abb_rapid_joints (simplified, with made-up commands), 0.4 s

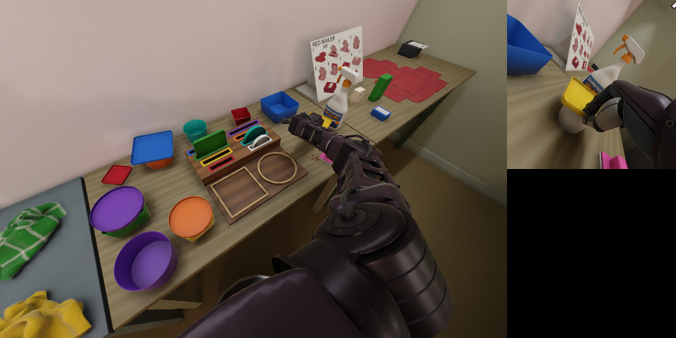R joints 35 57 -43 56 2 -64 96, 479 -633 77, 8 -41 -91, 18 -89 42, 0, tips 12 32 104, 20 42 106, 5 44 105, -8 35 48, -18 34 44. Torso joints 695. Base. Head -36 53. Camera 111 -47 627, 48 -35 -80, -59 -81 0
MoveAbsJ [35.0,56.5,-43.0,56.0,1.9,-64.0,96.2], v10, fine, tool0;
g_MoveTo 0.0;
Set_thumb [11.7,31.8,104.0];
Set_index [19.6,42.1,105.5];
Set_middle [5.5,44.4,104.8];
Set_ring [-8.0,34.6,48.0];
Set_little [-18.1,34.4,43.5];
Set_torso [694.9];
Set_base [0.0,0.0,0.0];
Set_head [-35.9,53.2];

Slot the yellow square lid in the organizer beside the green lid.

MoveAbsJ [37.7,63.2,-43.9,68.9,7.4,-69.5,78.9], v150, fine, tool0;
Set_thumb [14.0,46.4,98.2];
Set_index [17.6,33.5,101.5];
Set_middle [4.8,38.3,101.8];
Set_ring [-9.0,35.6,47.0];
Set_little [-18.1,35.4,42.5];
Set_base [0.0,-0.1,0.0];
